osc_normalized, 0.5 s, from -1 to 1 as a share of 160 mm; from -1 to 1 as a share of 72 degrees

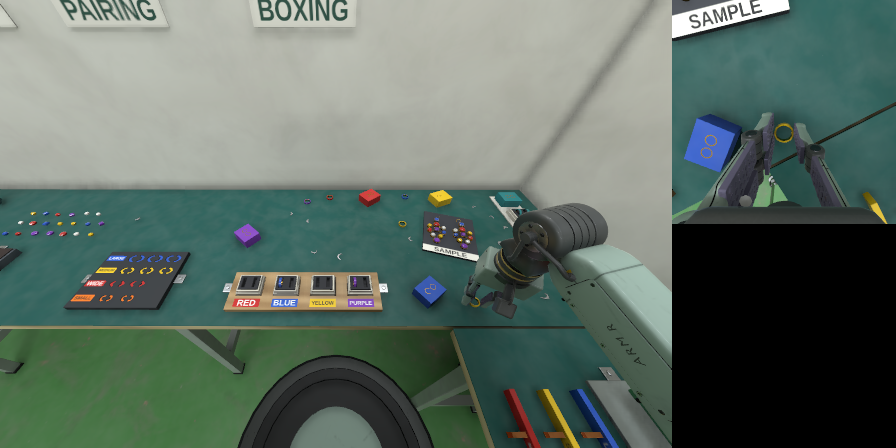R 472 -312 43, 12 -7 -99, -50 -87 0, 23. Base. Head 0 45. Camera 237 0 506, 71 0 -71, 0 -100 0

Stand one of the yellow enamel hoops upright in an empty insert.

[-0.003, 0.606, 0.213, 0.009, 0.021, 0.096, 0.64, 0.000, 0.000, 0.000, 0.000, 0.000]
